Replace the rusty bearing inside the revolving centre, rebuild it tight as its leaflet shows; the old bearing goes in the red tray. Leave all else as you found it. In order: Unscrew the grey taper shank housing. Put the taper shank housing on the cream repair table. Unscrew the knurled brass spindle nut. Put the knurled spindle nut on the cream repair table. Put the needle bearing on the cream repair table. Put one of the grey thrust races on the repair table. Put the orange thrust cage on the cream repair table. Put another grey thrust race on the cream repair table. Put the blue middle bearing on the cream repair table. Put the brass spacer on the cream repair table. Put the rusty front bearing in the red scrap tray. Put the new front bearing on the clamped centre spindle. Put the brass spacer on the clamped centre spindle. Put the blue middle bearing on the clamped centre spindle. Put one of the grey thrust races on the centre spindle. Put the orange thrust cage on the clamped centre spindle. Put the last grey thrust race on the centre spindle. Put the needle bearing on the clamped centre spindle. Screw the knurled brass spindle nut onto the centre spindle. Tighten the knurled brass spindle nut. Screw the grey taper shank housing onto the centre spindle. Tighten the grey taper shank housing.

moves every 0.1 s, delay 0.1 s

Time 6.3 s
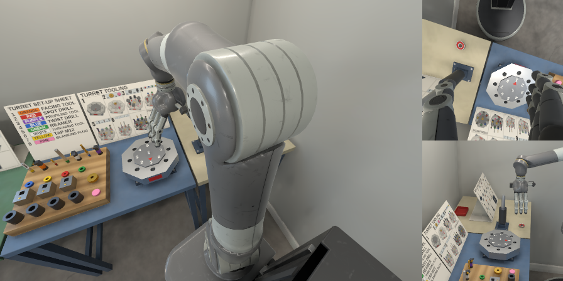C547 R465611370500600500422500438152t500408676i530590678m500590678r470590678e511524284 E463546

hold
Ri500503499r500503499
Ri500513494r500513494
Ri500520490r500520490
Ri500528483r500528483
Ri500522485r500521485
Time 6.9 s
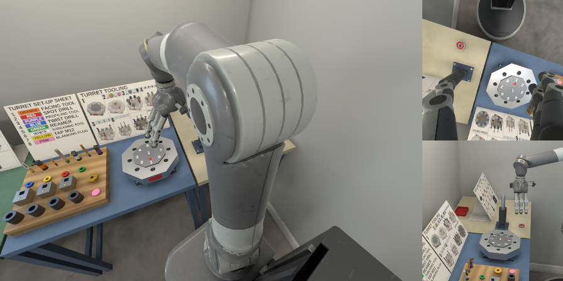C547 R465611370500600500422500438152t500408676i530611668m500590678r470611668e511524284 E463546

Ri500511491r500511491
Ri500505495r500505496
Ri500504497
Rt500501500m500499500r500507494
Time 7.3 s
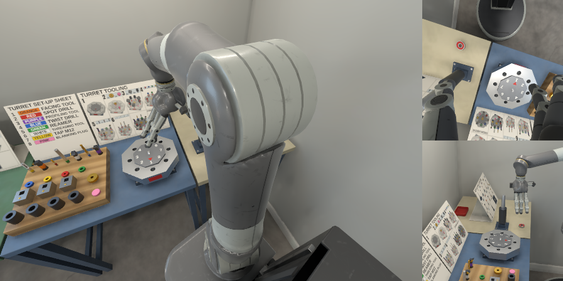C547 R465611370500600500422500438152t500407676i530623658m500590678r470620661e511524284 E463546

R502496503t500509500m500491500
R504489507t500512500m500488500
R505488509500513500500t500511499m500489499
R506493508500533500500t500509499m500490499
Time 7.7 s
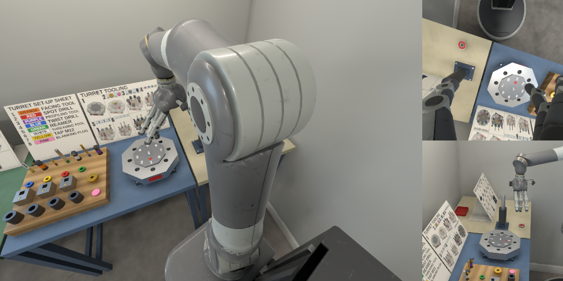C547 R466608372500600500420500440139t500417677i530625657m500580679r470624657e511524285 E463546

R506496509500546500500t500507500m500489500
R506496511500551500500t500507500m500488500
R507496512500552500500t500507500m500488500
R508497513500552500500t500507500m500488500
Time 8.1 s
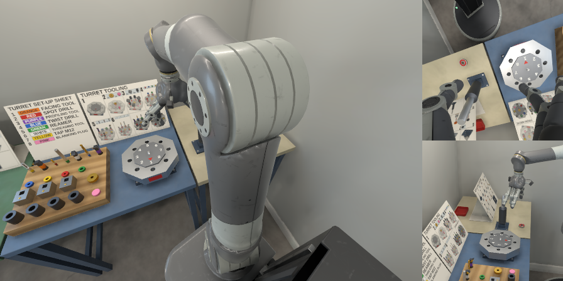C547 R469606376500600500400500506117t500426676i530625657m500566678r470625657e511524287 E463546

R509497513500551500500t500508500m500488500
R509497514500551500500t500508499m500488500
R509497514500552500500t500509500m500488500
R509497515500552500500t500509500m500488500
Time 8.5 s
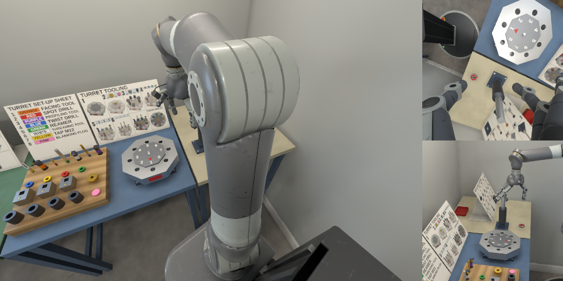C547 R473604382500600500434500576094t500434676i530625657m500552678r470625657e511525291 E463546

R508498515501551500500t500510500m500489500
R509498515501551500500t500510500m500495500
R509497514500551500500t500510500m500496500
R509497514500552500500t500509500
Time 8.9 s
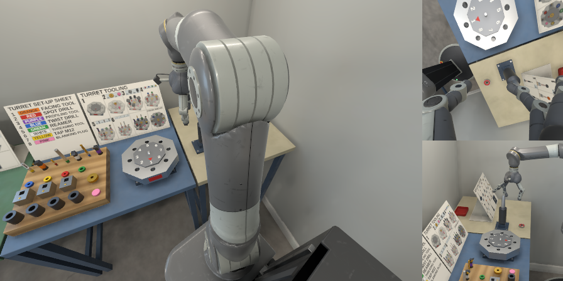C547 R477603389500600500508500600073t500445676i530625657m500541678r470625657e510526296 E463546

R509497514500552500500t500511500
R509497514500551500500t500501500m500498500
R509497515501551500500t500509499i500497503m500484497r500498502
R508498515500551500500t500504500i500501500m500499500r500500499
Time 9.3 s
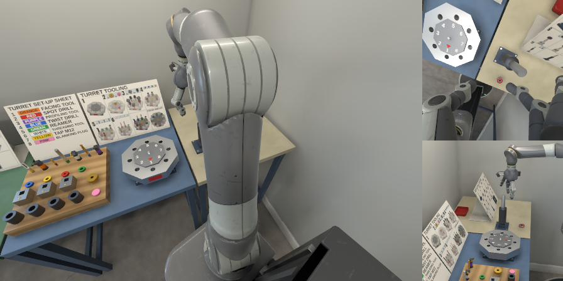C547 R480602395500600500577500564062t500453676i530625657m500538678r470625657e508527300 E463546

R508497514500552500500t500505500
R509497514500552500500t500503500i500501499r500502498
R509498514500551500500r500503497
R508498514501551499500r500503497
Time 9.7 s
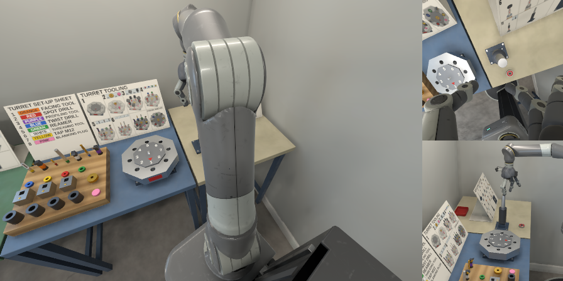C547 R484601402499600499599500490056t500458676i530624658m500537678r470621660e507528305 E463546

R507499513500552499500m500501500r500505496
R507499511500552500500e499504509
R507500510501548500500
R506500508501543500500
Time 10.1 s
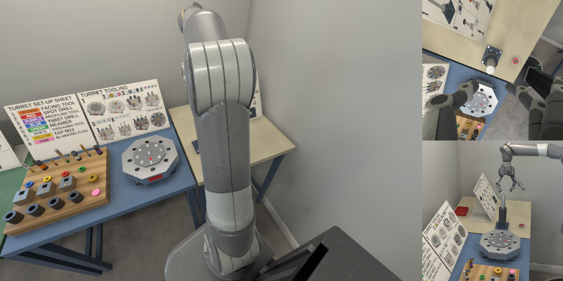C547 R487600407500600500562500422056t500459676i530623658m500538678r470623659e505530310 E463546

R503503507500530500500
R505509508r500502498
R505509507500502500500
hold
